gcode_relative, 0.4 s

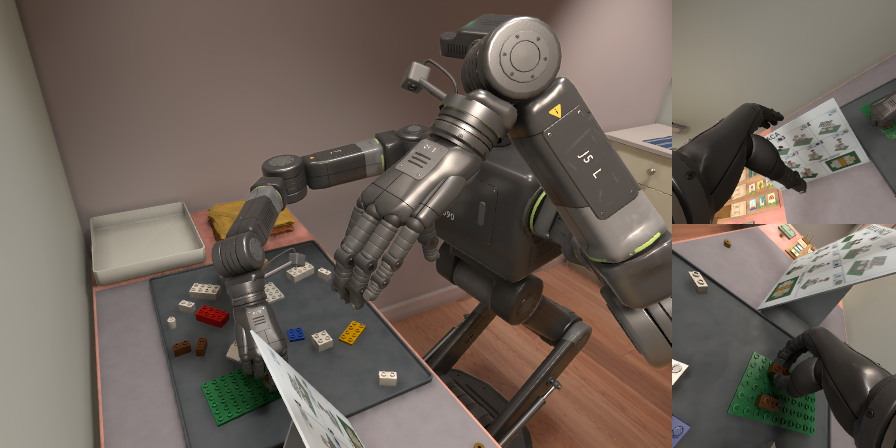R 564 27 42, 0 3 -100, 11 99 3, 10, tips 15 32 124, 24 56 125, 6 59 125, -10 42 56, -22 42 51. L 525 259 397, 0 0 -100, -100 0 0, 96, tips 15 12 123, 21 -106 124, 4 -106 125, -13 -107 122, -28 -104 102. Base. Camera 782 545 656, -48 -73 -48, -84 54 2

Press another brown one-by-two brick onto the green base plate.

T1 G91 G1 X0.0 Y0.9 Z-2.3 A0.0 B0.0 C0.0 S0.0
